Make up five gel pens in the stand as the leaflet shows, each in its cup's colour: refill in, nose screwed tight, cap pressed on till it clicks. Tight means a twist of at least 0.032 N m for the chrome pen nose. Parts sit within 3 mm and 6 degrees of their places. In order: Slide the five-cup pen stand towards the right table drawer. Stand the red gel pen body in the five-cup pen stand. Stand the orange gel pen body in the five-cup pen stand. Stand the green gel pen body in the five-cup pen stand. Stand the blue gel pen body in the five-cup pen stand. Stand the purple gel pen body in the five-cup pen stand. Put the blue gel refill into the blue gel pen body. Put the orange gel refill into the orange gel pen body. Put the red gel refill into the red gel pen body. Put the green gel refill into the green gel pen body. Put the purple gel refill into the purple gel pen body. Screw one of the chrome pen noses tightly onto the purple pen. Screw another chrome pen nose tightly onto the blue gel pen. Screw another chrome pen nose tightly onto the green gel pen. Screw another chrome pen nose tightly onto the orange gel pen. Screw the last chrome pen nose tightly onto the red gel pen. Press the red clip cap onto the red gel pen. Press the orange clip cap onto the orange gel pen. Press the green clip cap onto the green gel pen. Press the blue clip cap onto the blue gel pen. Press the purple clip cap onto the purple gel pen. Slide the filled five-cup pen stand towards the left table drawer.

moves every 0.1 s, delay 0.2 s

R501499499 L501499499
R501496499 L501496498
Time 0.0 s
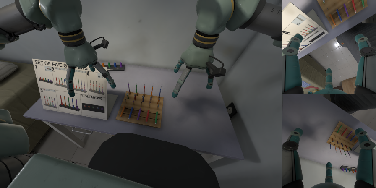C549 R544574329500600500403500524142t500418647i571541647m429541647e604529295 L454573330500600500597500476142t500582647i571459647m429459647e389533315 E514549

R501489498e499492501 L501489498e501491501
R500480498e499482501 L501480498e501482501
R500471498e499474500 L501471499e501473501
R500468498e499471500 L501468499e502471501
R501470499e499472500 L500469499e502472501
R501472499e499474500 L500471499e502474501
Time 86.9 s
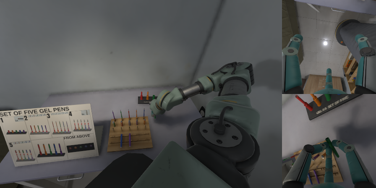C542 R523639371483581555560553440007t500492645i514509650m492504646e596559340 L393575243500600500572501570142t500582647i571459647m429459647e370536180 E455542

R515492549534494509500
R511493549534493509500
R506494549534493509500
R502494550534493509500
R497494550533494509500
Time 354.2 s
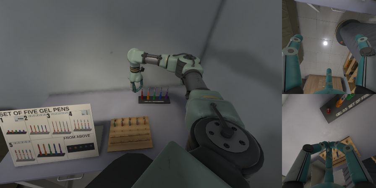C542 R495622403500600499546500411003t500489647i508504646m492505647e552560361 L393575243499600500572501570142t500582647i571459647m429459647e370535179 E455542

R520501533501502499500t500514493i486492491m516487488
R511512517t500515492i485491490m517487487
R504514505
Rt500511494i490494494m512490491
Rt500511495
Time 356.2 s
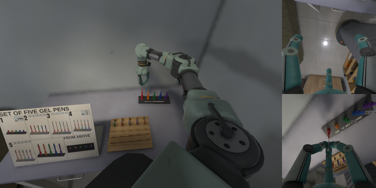C542 R503624417500600500543500410004t500489647i508504646m492504647e547561361 L393575243500600500572501570142t500582647i571459647m429459647e370535179 E455542

R500516498500490501500
R500517498500479501500
R501517498500470500500
R501517499500465500500
R501516499500466500500
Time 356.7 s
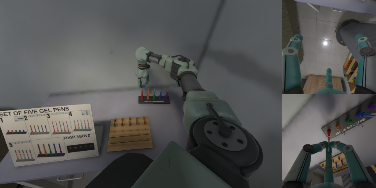C542 R503630417500600500556500417004t500489647i508504646m492504647e547565361 L393575243500600500572501570142t500582647i571459647m429459647e370535179 E455542

R501515499500475500500
R502513498
R501508498
hold
R501501498500499500500t499513493i490493493m513490490
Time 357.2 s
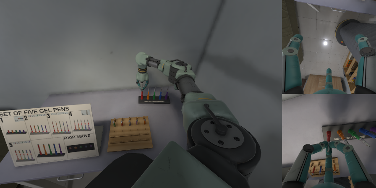C542 R504638417500600499582500443004t500489647i508504646m492504647e546569361 L393575243500600500572501570142t500582647i571459647m429459647e370535179 E455542

Rt499514492i488492492m515489489
Rt499515492i486491491m516488488
Ri486490491m517487488
R501500499500514500500t499516492
R501501498500537500500e497496501
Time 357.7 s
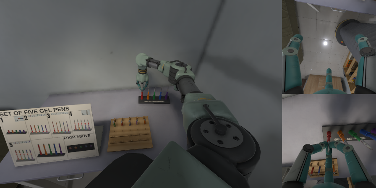C542 R504638417499600500583500444003t500489647i508504646m492504647e546569361 L393575243500600500572501570142t500582647i571459647m429459647e370535179 E455542

R501501498500559500500
R500501498500571500500
R500501498499576500500
R500501498499577500500
R500501498499578499500
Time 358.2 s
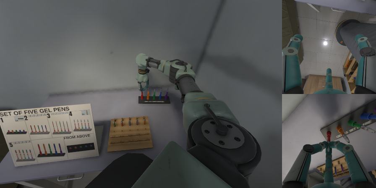C542 R503638417499600500533500406003t500489647i508504646m492504647e546568361 L393575243500600500572500570142t500582647i571459647m429459647e370535179 E455542

R500501498499578499500e492494502
R500501499499578500500
R500501499499577500500
R500501499499577500500
R500501499499577500500
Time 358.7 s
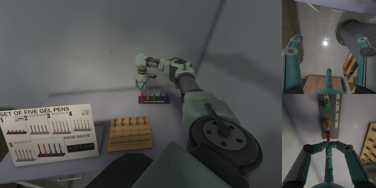C542 R503638417499600500423499436003t500489647i508504646m492504647e545565362 L393575243500600500572501570142t500582647i571459647m429459647e370535179 E455542

R501501500499578500500e493495501
R501501500499578500500
R501501500499578500500
R501501499499577500500
R501501499499577500500t499516491i485491490m516487488e493494501
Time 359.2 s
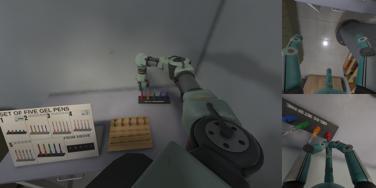C542 R503638418499600500405499530003t500489647i508504646m492504647e544563362 L393575243500600500572501570142t500582647i571459647m429459647e370535179 E455542

R501501499499577500500
R501501499499578499500
R502501499499578499500
R502501499500578500500
R502501499500577500500e494493501
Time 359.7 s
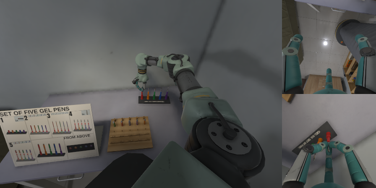C542 R503638418499600500484500599003t500489647i508504646m492504647e543560362 L393575243500600500572501570142t500582647i571459647m429459647e370535180 E455542

R502501498500577500500
R502501498499577500500
R502501497499578500500
R502501497499578500500
R502500497500565500500
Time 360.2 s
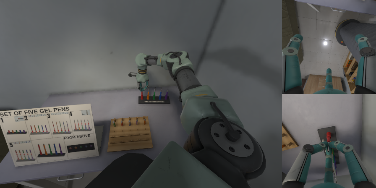C542 R503638418499600500581501559003t500489647i508504646m492504647e542557362 L393575243500600500572500570142t500582647i571459647m429459647e370535179 E455542

R502497498500541500500e494494500 Le500500502
R501496498500506500500
R501496499500469500500
R500497499500443500500t499512494i491495495m511490493
R501498499501429500500t499513493i490494494m512490492
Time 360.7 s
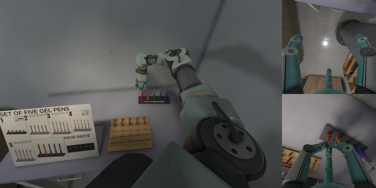C542 R504638417499600500600501502003t500489647i508504646m492504647e542555362 L393575243500600500572501570142t500582647i571459647m429459647e370535179 E455542

R500498499501424500500t499514492i488493492m514488490
R500498499501423500500t499515491i486491490m516487488e496508501
R499498499501423500500t499516491i485491490
R499498499500423500500t499516491
R499498498500422500500t499516491
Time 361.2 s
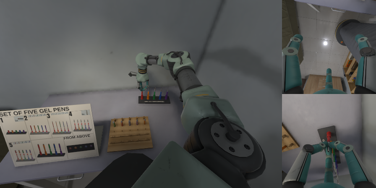C542 R504638417499600500551500586003t500490646i508504646m492504647e543558362 L393575243499600500572501570142t500582647i571459647m429459647e370535179 E455542

R499498498500422500500
R499498498501422500500e497506500
R499498497501423501500
R500498497501423501500
R500498497500423500500
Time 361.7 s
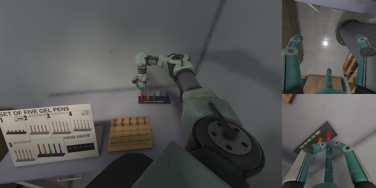C542 R503638417500600500444500583003t500490646i508504646m492504647e544561362 L393575243500600500572501570142t500582647i571459647m429459647e370534179 E455542

R501499497500423500500
R501498498501423500500
R501499498501422500500e499506499
R501498498501422500500
R501498497500422500500
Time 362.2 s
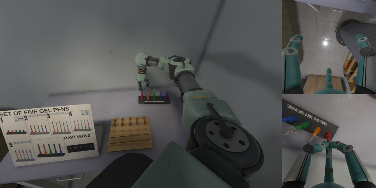C542 R503638417499600500401499487003t500490646i508505646m492504647e545564361 L393575243500600500572501570142t500582647i571459647m429459647e370535179 E455542

R501498498500423500500
R502498498500423500500
R502499498501423501500t499515491m517487487e499506500
R502498499501422501500
R502498499501422501500
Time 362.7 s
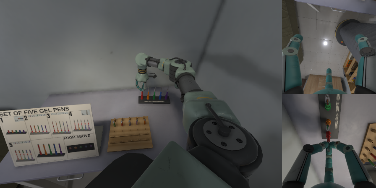C542 R503637417500600499469499405003t500490646i508505646m492504647e546567361 L393575243500600500572501570142t500582647i571459647m429459647e370535179 E455542

R501498499501422500500
R500498499501423500500
R500499499501436500500
R500498499500460500500
hold
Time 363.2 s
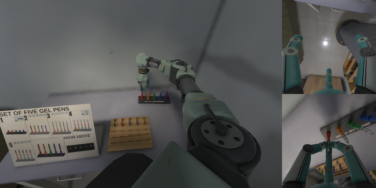C542 R504637417499600500572500431003t500490646i508504646m492504647e546569361 L393575243499600500572501570142t500582647i571459647m429459647e370535179 E455542

Rt499514493i489492493m514489490
Rt499511494i492494495m512491492
Rt499511494
Rt499512494
R501500499t499512494
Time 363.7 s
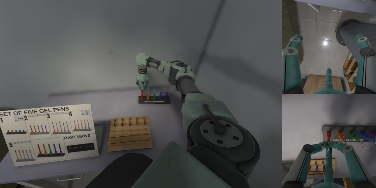C542 R504637417500600499587500450003t500489646i508504646m492504647e546570361 L393575243500600500572501570142t500582647i571459647m429459647e370534179 E455542

R501503499
R500503498500515500500e494500501
R500502498500539500500
R500501498500561500500t499513493i488493493m513489491
R500501498500573500500t499515492i486492491m515488489e496496502
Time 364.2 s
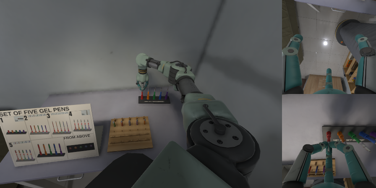C542 R504638417499600499582500443003t500489646i509504646m492505647e546569361 L393575243500600500572501570142t500582647i571459647m429459647e370535179 E455542

R500501498500577500500t499516491i485491490m516487488
R500501498499578500500t499516491
R500501498499578500500t499516491e495494501
R500501498499578500500t499515491
R500501498499578499500
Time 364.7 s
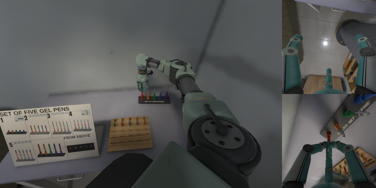C542 R503638417499600500493500400003t500490646i508504646m493504647e546567361 L393575243500600500572501570142t500582647i571459647m429459647e370535179 E455542

R500501499499578499500
R500501499499578500500
R500501499499578500500e493495501
R500501499499578500500
R501501499499578500500
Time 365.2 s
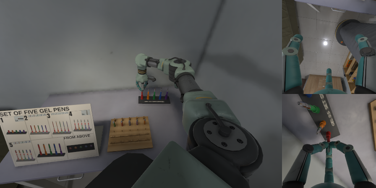C542 R503638417499600500407499462003t500490646i508504646m492504647e545565362 L393575243500600500572501570142t500582647i571459647m429459647e370535179 E455542

R500501499499579500500
R501501499499579500500e492495502
R501501499499578499500
R501501499499578499500
R501501499500578500500
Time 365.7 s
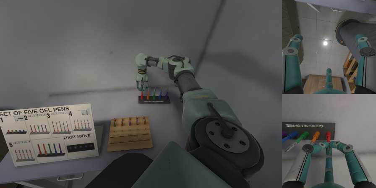C542 R503638418499600500434500575003t500490646i508504646m493504647e544562362 L393575243500600500572501570142t500582647i571459647m429459647e370535179 E455542

R502501499500578500500
R502501499500578500500e495493500
R502501498499578500500
R502501498499578500500
R502501498499579500500
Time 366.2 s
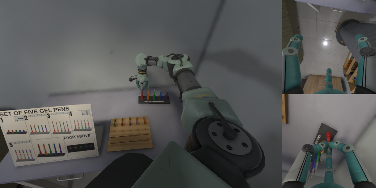C542 R503638418499600500528500596003t500490646i508504646m493504647e543559362 L393575243500600500572501570142t500582647i571459647m429459647e370535179 E455542

R502501498499579500500e492493501
R501501497500578500500
R501499497500562500500
R501497497500538500500
R501496498500502500500
